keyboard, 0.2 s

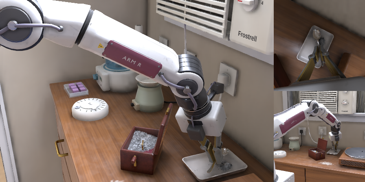R 202 478 682, 37 90 25, 82 -19 -54, 6. Camera 527, 0 40 92, 100 0 0

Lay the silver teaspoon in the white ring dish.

> a4 f7 w3 i4 e3 j1 x2
